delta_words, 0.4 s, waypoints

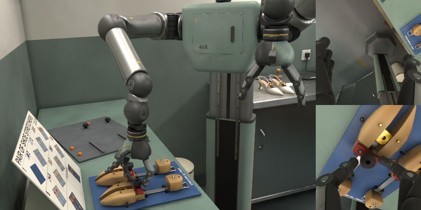R -87 510 881, -5 100 2, -87 -6 50, 37, tips 0 -28 145, 23 103 129, 0 26 147, -23 102 129. L 289 222 780, 0 100 0, -89 0 45, 126, tips 0 76 145, 23 -74 147, 0 -74 147, -23 -74 147. Base. Camera 1429, -1 29 96, 100 4 0

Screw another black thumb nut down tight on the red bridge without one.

R away 1 ccw 48 close 11t500506500i500500500m500495500r500499500 L right 0 tipaway 0 B500500500
